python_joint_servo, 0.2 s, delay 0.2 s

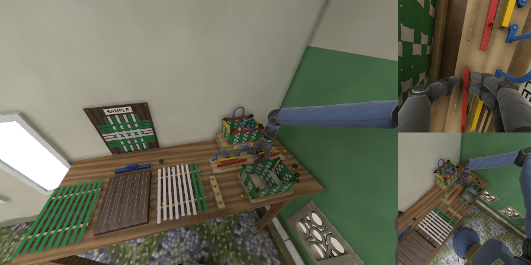R joints 96 47 -125 92 -60 3 112, 780 -419 55, 0 -1 -100, 93 38 0, 23, tips 0 -24 177, 15 22 178, -15 22 178. Torso joints 801. Base. Camera 142 -5 826, 76 3 -65, 4 -100 0
arm.servo_j([1.683, 0.827, -2.181, 1.602, -1.046, 0.049, 1.950])
arm.gripper.move(0.023)
arm.move_thumb(0.000, -0.024, 0.177)
arm.move_index(0.015, 0.022, 0.178)
arm.move_middle(-0.015, 0.022, 0.178)
torso.move(0.801)
base.move(0.000, 0.000, 0.000)

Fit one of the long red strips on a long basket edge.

arm.servo_j([1.663, 0.816, -2.198, 1.586, -1.014, 0.045, 1.947])
arm.gripper.move(0.025)
arm.move_thumb(0.000, -0.025, 0.177)
arm.move_index(0.015, 0.023, 0.178)
arm.move_middle(-0.015, 0.023, 0.178)
torso.move(0.799)
